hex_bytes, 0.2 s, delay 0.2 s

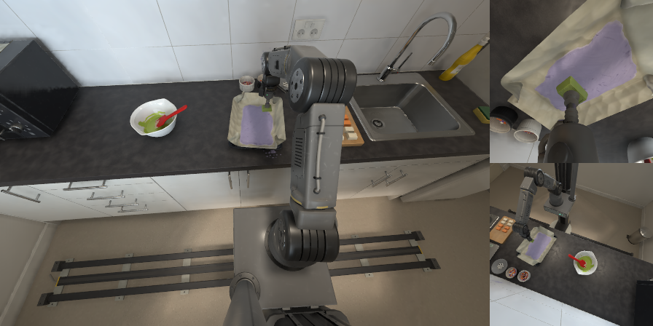R 102 555 621, 0 100 0, -42 0 -91, 0. Base. Camera 669, 0 86 50, 100 0 0

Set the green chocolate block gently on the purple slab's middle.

7B3834995800800800FFF800800800
